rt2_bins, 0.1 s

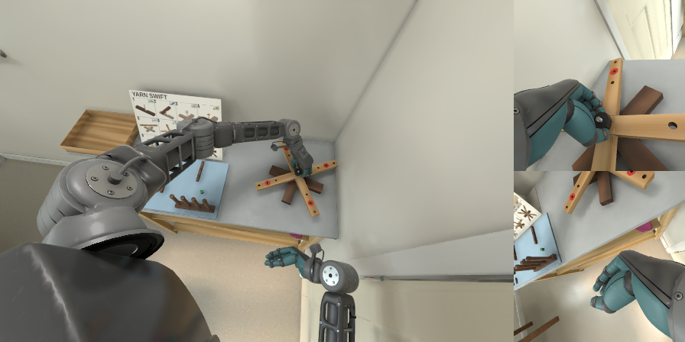R 252 79 172, -87 36 -33, 46 37 -80, 10, tips 15 34 125, 21 59 125, 4 59 125, -12 60 122. L 562 332 88, 1 1 -100, -33 94 1, 24, tips 16 -29 124, 24 -70 125, 6 -66 125, -10 -43 56. Base. Head 61 62. Camera 192 56 879, 23 41 -88, 87 -49 0

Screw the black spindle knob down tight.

0 128 128 128 128 128 128 228 128 128 128 128 128 128 128 128 128 128 128 128 128 128 129 128 128 105 230 128 128 128 128 128 128 128 128 128 128 128 128 128 128 128 128 128
